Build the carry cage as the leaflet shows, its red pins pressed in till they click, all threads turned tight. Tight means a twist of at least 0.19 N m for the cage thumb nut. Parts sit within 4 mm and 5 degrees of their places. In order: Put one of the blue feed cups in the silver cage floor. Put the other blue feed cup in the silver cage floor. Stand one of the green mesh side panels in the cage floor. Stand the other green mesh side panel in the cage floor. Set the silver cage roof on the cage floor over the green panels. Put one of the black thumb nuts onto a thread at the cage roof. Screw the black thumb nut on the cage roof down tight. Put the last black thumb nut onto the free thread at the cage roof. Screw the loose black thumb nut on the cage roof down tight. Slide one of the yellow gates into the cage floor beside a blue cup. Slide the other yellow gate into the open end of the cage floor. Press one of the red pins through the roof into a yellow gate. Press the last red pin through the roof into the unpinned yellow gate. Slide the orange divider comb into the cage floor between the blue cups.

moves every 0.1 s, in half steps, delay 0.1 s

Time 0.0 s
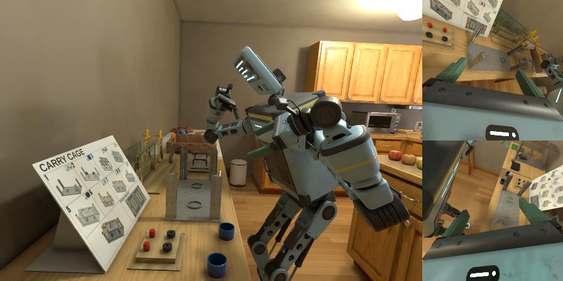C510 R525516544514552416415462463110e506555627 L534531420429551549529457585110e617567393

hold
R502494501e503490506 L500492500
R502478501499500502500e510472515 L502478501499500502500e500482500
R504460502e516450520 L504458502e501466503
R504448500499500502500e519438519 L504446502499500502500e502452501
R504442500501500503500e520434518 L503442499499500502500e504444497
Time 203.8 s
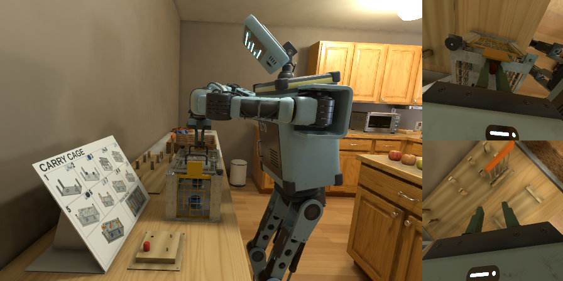C510 R470539589455586526550500587040e536484640 L488556525501600500600499502015e509505452

L500512500
L500512500
L500512500
L500508500
hold
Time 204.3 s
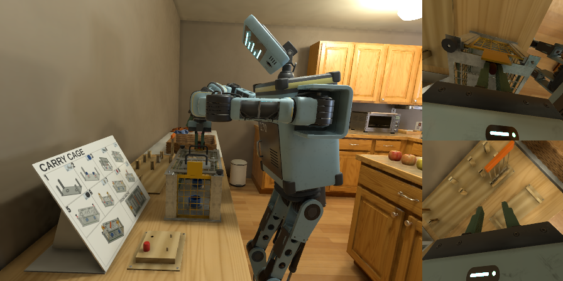C510 R470539589455586526550500587040e536484640 L488558525501600500600499502015e509506452

hold
L500510500
L500514500
L500520500
L500524500
L500524500
L498524499
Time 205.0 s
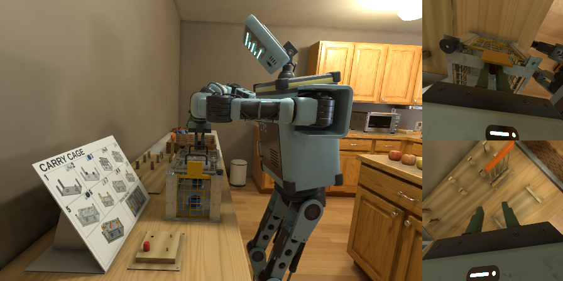C510 R470539589455586526550500587040e536484640 L488560525500600500600500502015e509507452

hold
hold
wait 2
L498520499
L498514499
L498510499
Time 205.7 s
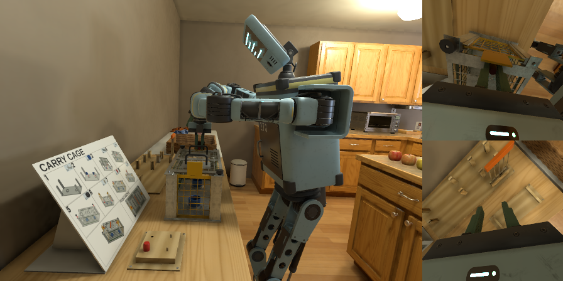C510 R470539589455586526550500587040e536484640 L488560525500600500600500502015e509507452

L498506499
L498502499
L498500499
L498498499
L500496500
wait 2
L498496499500500500519
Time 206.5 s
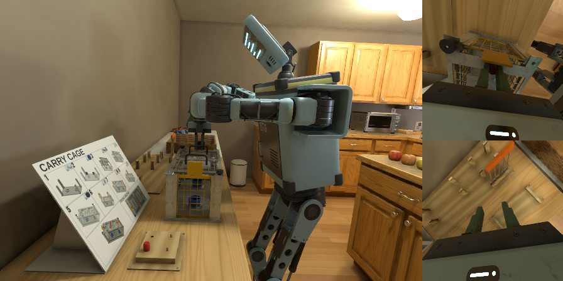C510 R470539589455586526550500587040e536484640 L488560525501600500600499502015e508507452

hold
hold
hold
hold
hold
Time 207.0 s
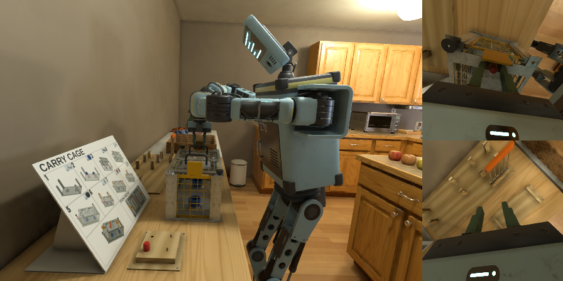C510 R470539589455586526550500587040e536484640 L488559525501600500600499502034e509506452

hold
L502488501
L502474496
L498458483502498501500
L493452462502496501500
L487456436500492500500
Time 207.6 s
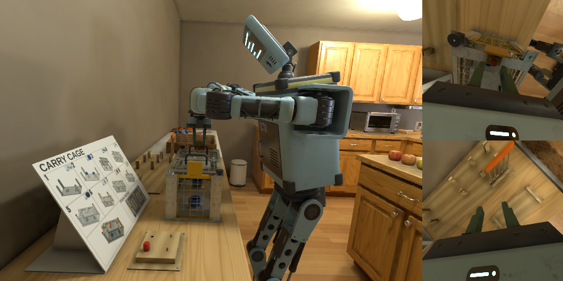C510 R470539589455586526550500587040e536484640 L488553523500600501600500503034e508504450

L482468413500490500500
L480482400500488500500
L481492394499488497500
L481498394499486497500
L481500394500486500500
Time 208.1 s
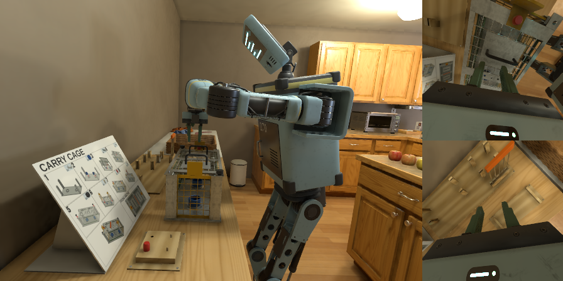C510 R470539589455586526550500587040e536484640 L483546498501600501599499513034e510501429

L479500393500486500500
L479500393498488499500
L479500393498488499500
L479500393498486499500
L479500393500486500500
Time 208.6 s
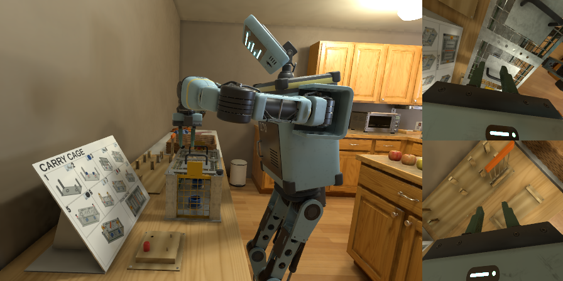C510 R470539589455586526550500587040e536484640 L478546469501600501597499525034e518502407

L481502394500488500500
L481502394500488500500
L481504394498486499500
L480516398498486499500
L482532404500488500500
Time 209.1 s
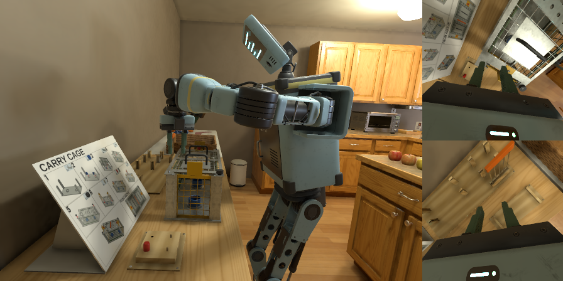C510 R470539589455586526550500587040e536484640 L472547440501600501593499537034e529503392

L483550411500490500500
L484564416500490500500e525518475
L485572419498490499500
L484572421499490502500
L483572422499490502500
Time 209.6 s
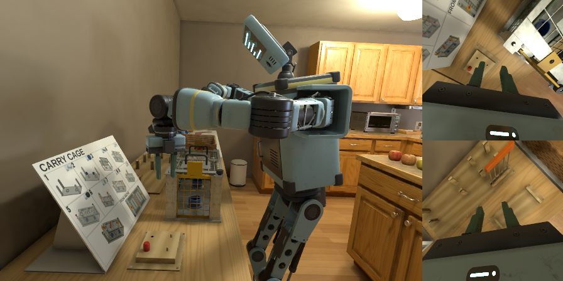C510 R470539589455586526550500587040e536484640 L468562417501600501589499546034e536508384

L485574419500490500500
L484574421500492500500
L486572422500492500500
L487570424499490502500
L487564429499490502500
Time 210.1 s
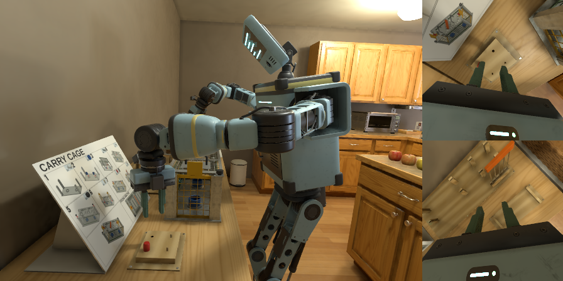C510 R470539589455586526550500587040e536484640 L464582395501600501584499554034e538516383

L489546449
L494528469500496500500
L498512487
L499504497
hold
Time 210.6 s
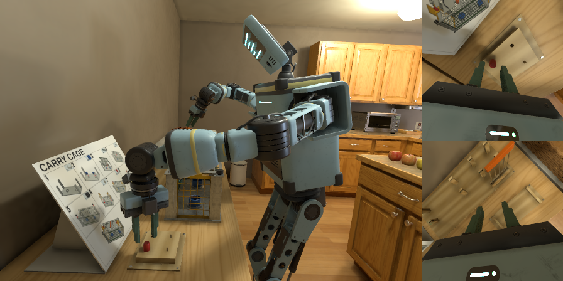C510 R470539589455586526550500587040e536484640 L462591385501600501582499558034e537521385

hold
L500500500
hold
L501504498
L502510496
L504520497499500502500
L504526497
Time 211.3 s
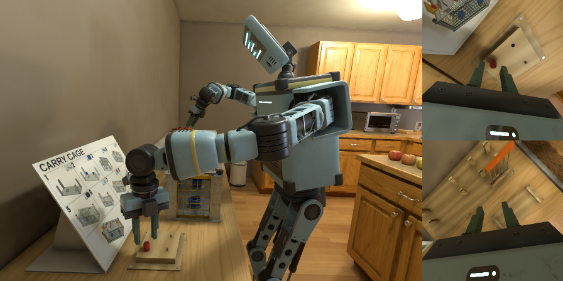C510 R470539589455586526550500587040e536484640 L462593385500600501582499558034e537521385

L503526499
L502522501
L500518500
L500512500
L500506500
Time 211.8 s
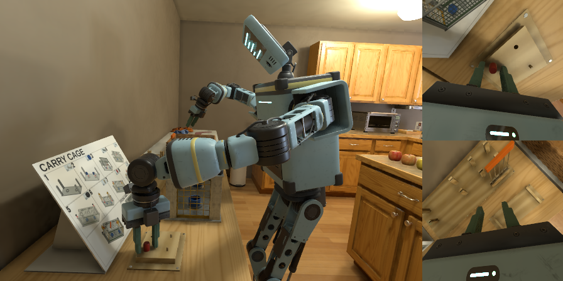C510 R470539589455586526550500587040e536484640 L463599385500600500582500558034e537524386

hold
hold
L500500500502500501466
hold
hold
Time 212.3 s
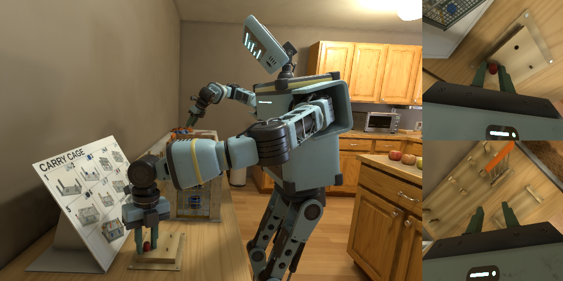C510 R470539589455586526550500587040e536484640 L463599385499600501582500558020e537524386

hold
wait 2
L500492500
L500482500
L503466506
L507452515498504499500
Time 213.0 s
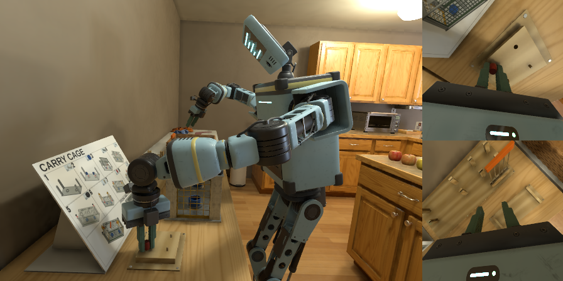C510 R470539589455586526550500587040e536484640 L463597385499600501582500558015e538523385

L516436534500510500500
L525428550500516500500
L530422562500520500500
L532422566501520498500
L533422568501520498500
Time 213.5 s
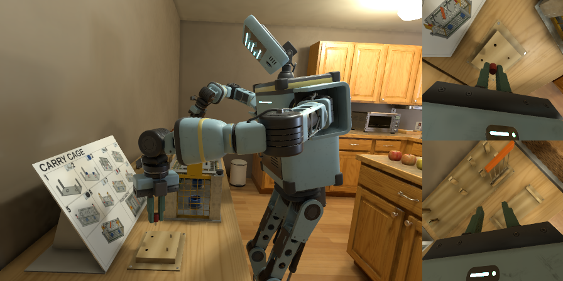C510 R470539589455586526550500587040e536484640 L468580395499600500587501549015e543516380

L533420568501522498500e507464492
L533420568499522497500
L533420568498520499500
L533422568500520500500
L532422567501522498500
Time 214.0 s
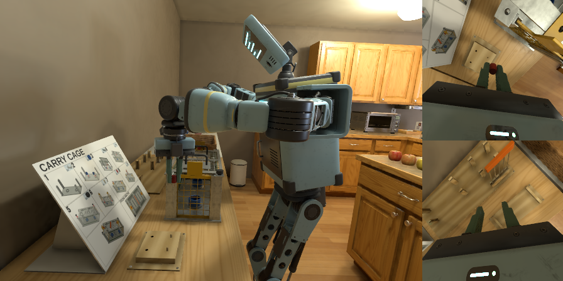C510 R470539589455586526550500587040e536484640 L477559413499600500595501531015e545507378

L533434568501522498500
L532452567501520498500
L530476566500520500500
L528496561500520500500
L525522550501516498500
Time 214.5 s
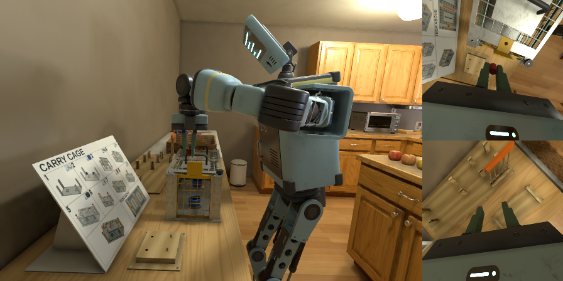C510 R470539589455586526550500587040e536484640 L486544431499600500599501512015e541502380

L518542537501510498500
L511546522500506500500
L505534512502504501500e500508500
L503518504
L500506500500500500500
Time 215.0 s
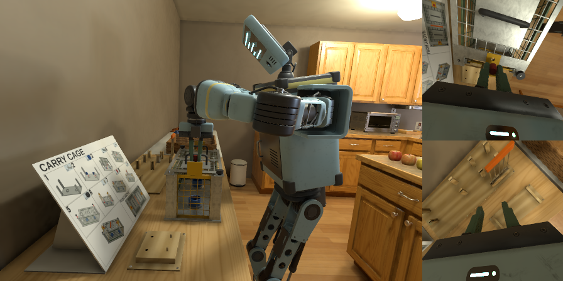C510 R470539589455586526550500587040e536484640 L490553440500600500600500502015e539505382

hold
hold
hold
L500504500
L499508502
L498512504
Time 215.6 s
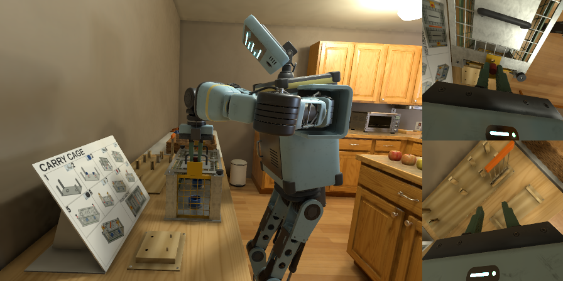C510 R470539589455586526550500587040e536484640 L490554440500600500600500502015e539506382

L498514504
L499514502
L500512500
L500512500
L500512500
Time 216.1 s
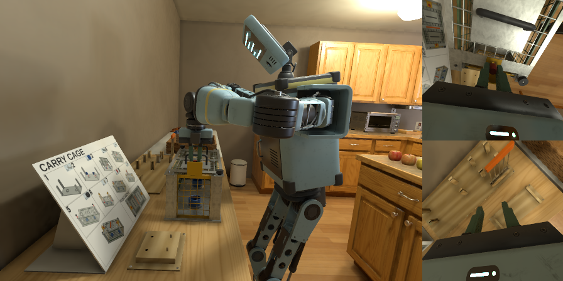C510 R470539589455586526550500587040e536484640 L490557441500600500600500502015e538507382

L500512500
L501514498
hold
hold
L500510500
L500514500
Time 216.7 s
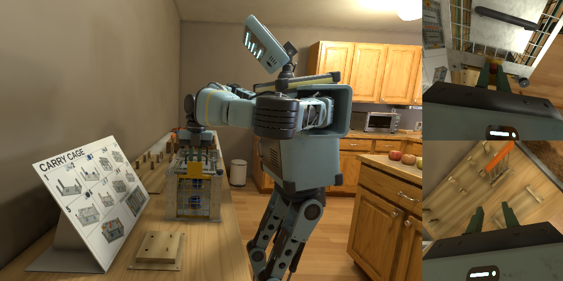C510 R470539589455586526550500587040e536484640 L490559441500600500600500502015e539508382

L500520500
L500524500
L500526500
L500522500
L500522500
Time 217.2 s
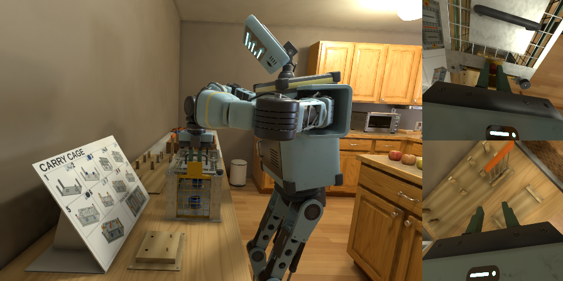C510 R470539589455586526550500587040e536484640 L490560441500600500600500502015e539509382

hold
hold
L500518500
L500514500
L500508500
L500504500
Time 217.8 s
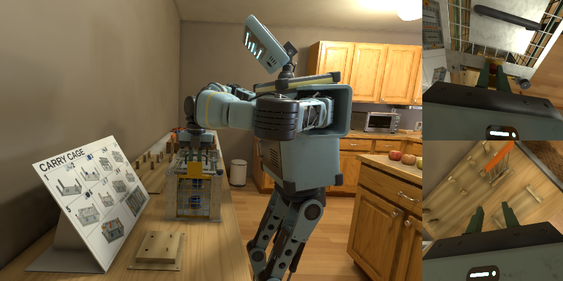C510 R470539589455586526550500587040e536484640 L490560441500600500600500502015e539509382

L500502500
L500500500
L500498500
L500496500
hold
hold
L500496500500500500519
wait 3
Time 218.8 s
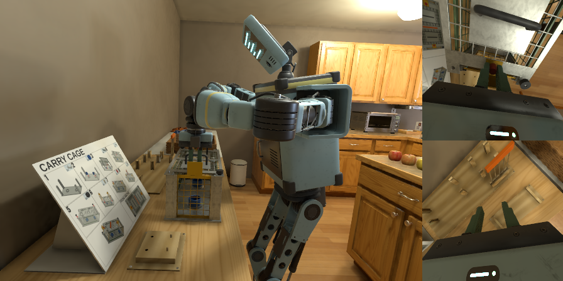C510 R470539589455586526550500587040e536484640 L490560441500600500600500502015e539509382

hold
hold
hold
hold
hold
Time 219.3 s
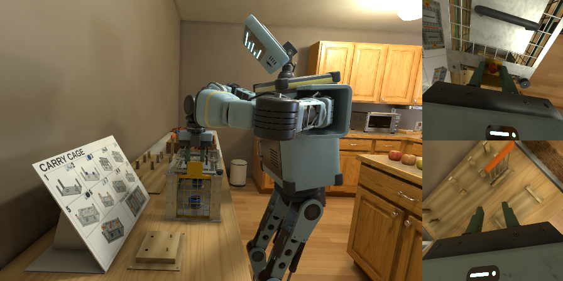C510 R470539589455586526550500587040e536484640 L489559441500600500600500502034e539508382

R494502506498506499500 L500488500
R488506514499512497500 L500472500500500500506
R478512524497522496500 L499452497500496500500
R469514531495530497500 L498442495499488502500
R465516535495536497500 L498450487499480506500
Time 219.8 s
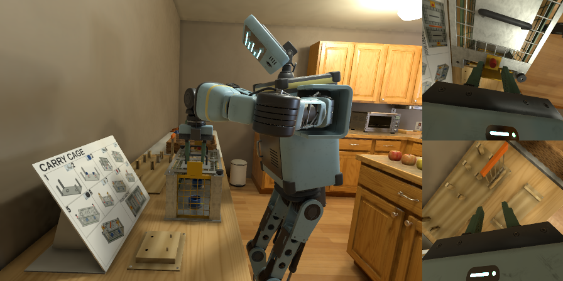C510 R466541593460587529560500580040e535484639 L490552440500600500600500504040e539506382

R464516537496536498500 L499468481500472509500
R462516536498538499500 L498482478501466510500
R462514536498538499500 L498490478502466513500
R464516537499538497500 L499496477502466513500e526494482
R464516537501536498500 L499496477503464511500e526494482
